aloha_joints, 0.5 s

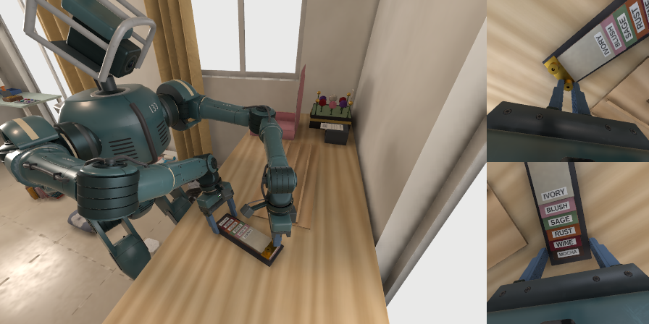R joints 96 -2 -113 107 -107 72 -63, 357 64 17, 29 -1 -96, -6 -100 -1, 79. L joints 84 19 -92 74 -94 84 -89, 537 75 44, 1 0 -100, -59 81 -1, 16. Torso joints 336. Base. Camera 699 -300 563, -49 68 -54, 82 57 -3
[1.473, 0.327, -1.610, 1.284, -1.644, 1.469, -1.547, 0.14, 1.683, -0.030, -1.974, 1.866, -1.875, 1.262, -1.103, 0.72, 0.336, 0.000, 0.000, 0.000]

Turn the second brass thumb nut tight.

[1.484, 0.323, -1.629, 1.287, -1.634, 1.463, -2.642, 0.09, 1.683, -0.031, -1.975, 1.862, -1.874, 1.262, -1.109, 0.67, 0.336, 0.000, 0.000, 0.000]
